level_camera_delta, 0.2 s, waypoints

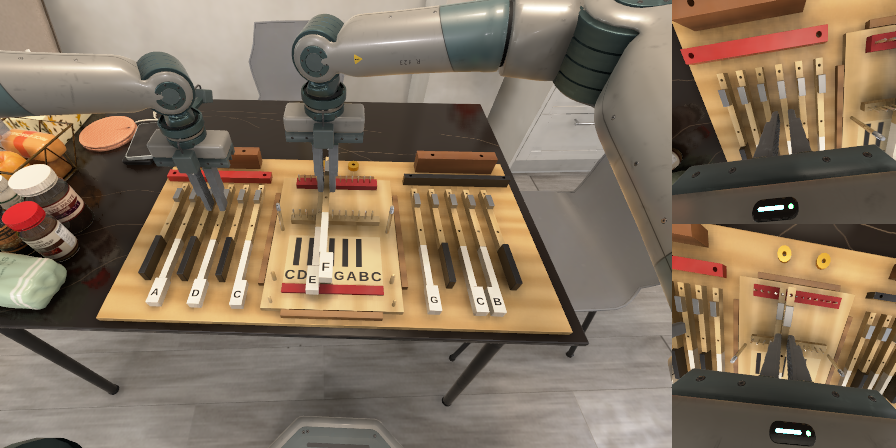R -18 456 468, 0 100 0, 100 0 -3, 11. L -251 500 455, 0 100 0, 100 0 -3, 16. Base. Head 2 51. Camera 564, 0 78 62, 100 0 0

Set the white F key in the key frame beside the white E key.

R499509500500500500489 L500500500 B500500500
